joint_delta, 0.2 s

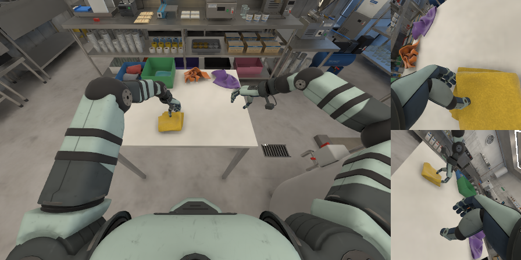R joints 105 53 76 85 42 -26 -102, 579 -209 964, 9 15 -98, 52 84 18, 50, tips 13 8 104, 18 70 105, 3 71 105, -11 71 102. L joints 111 -2 4 61 -11 -31 -28, 627 122 838, -21 16 -96, -75 60 27, 46, tips 12 -10 104, 17 -69 105, 3 -68 106, -11 -68 102. Torso joints 692. Base. Head 0 56. Camera 127 -1 1413, 56 0 -83, 0 -100 0

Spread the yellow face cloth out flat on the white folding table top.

Rt500499500i500501500m501500500r500500499 L520499496535503510502501t500500500m500500500r500500500 B500500500
